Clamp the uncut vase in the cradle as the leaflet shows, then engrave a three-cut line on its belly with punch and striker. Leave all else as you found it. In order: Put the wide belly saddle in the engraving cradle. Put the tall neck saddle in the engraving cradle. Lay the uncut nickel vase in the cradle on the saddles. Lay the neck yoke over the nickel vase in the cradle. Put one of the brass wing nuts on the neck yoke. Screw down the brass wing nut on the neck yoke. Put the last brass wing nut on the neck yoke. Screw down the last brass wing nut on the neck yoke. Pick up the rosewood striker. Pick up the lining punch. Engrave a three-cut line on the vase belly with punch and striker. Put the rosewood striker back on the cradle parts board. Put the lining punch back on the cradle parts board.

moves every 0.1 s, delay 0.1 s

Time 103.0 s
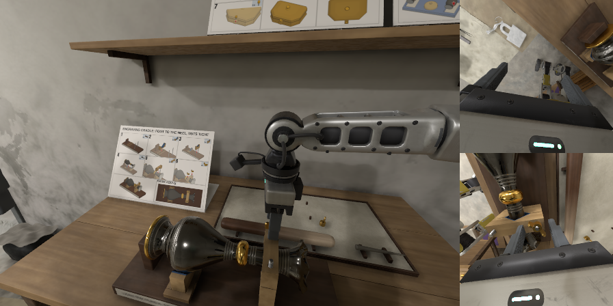C523 R523578327500600500507500600048e589518300 L409542295500600500598500519110e380504232

R500500500500498500460
R500500500500500500460
R500500498499500500484
R500500498500502500500
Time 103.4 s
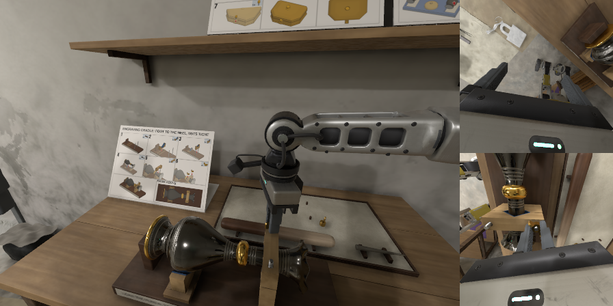C523 R523578327500600500496500600016e590518300 L409542295500600500598500519110e380504231

R500500499500513500500
R500500499499525500500e499495499
R500500499499531500500
R500500498500533500500
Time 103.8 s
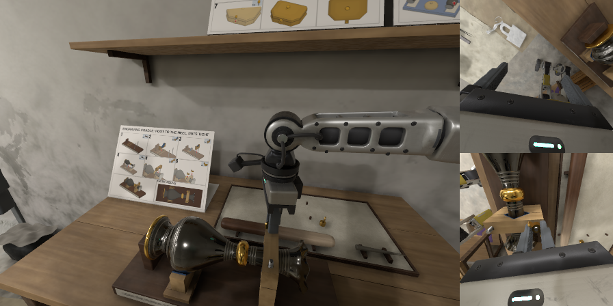C523 R523578327500600500511500599017e589518300 L409542295500600500598500519110e380504232

R500500498500534500500
R500500498500534501500
R500500498500535501500e499494498
R500500498500534501500
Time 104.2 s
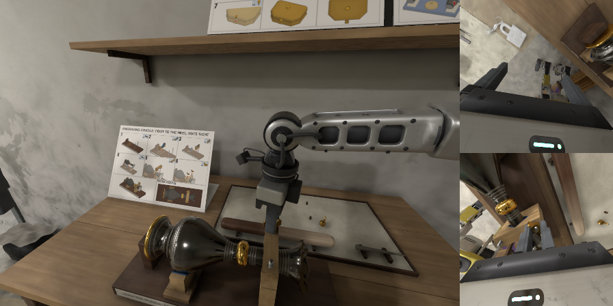C523 R523578327500600500551500586017e589517300 L409542295500600500598500519110e380504231

R500500498500527501500
R500500498500520501500
R500500500500497500500
hold
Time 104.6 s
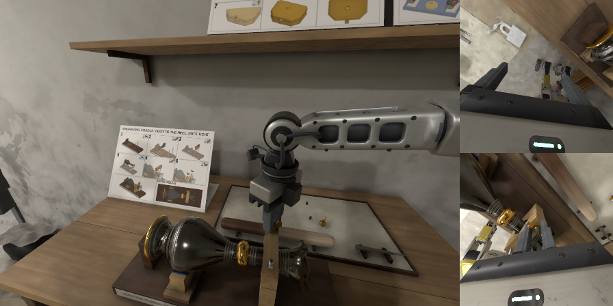C523 R522578327500600500575500566020e589515300 L409542295500600500598500519110e380504231

hold
hold
R500500499
R500500499500505500500
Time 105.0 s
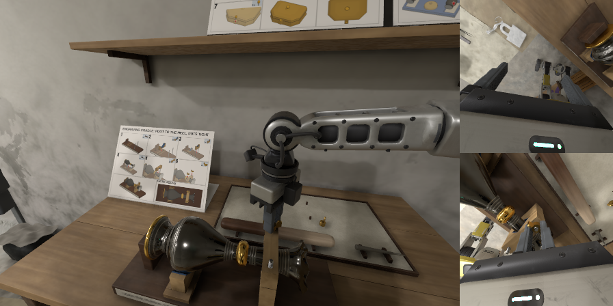C523 R523578327500600500569500572017e589515300 L409542295500600500598500519110e380504232

R500500499500512500500
R500500500501519500500
R500500500501516500500
hold
